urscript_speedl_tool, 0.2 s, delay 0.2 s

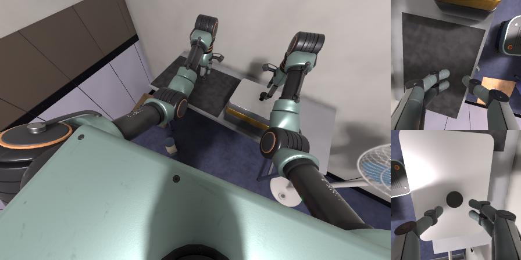R 354 474 446, 8 99 14, 48 -16 86, 47, tips 0 -33 145, 12 32 146, -12 32 147. L 53 491 587, 5 99 13, -37 14 -92, 24, tips 0 21 146, 12 -20 147, -12 -20 147. Base. Camera 1518, 0 89 45, 100 0 0

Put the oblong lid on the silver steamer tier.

speedl(in_tool([-0.075, 0.012, -0.090, -0.34, 0.07, -0.20]), a=5) # right
rq_move(159) # right
set_thumb([0.000, 0.000, 0.000]) # right
set_index([0.000, 0.000, 0.000]) # right
set_middle([0.000, 0.000, 0.000]) # right
speedl(in_tool([0.000, 0.001, -0.001, 0.00, 0.00, 0.00]), a=5) # left
rq_move(207) # left
set_thumb([0.000, 0.000, 0.000]) # left
set_index([0.000, 0.000, 0.000]) # left
set_middle([0.000, 0.000, 0.000]) # left
set_base([0.000, 0.000, 0.00])
